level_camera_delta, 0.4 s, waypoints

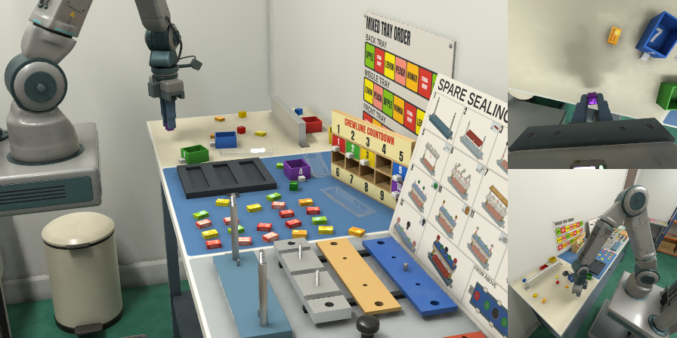R -236 509 1690, 0 100 0, 54 0 -84, 17. Base. Camera 558, -1 36 93, 100 3 0

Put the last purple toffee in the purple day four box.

R572460438500508500495 B500500500
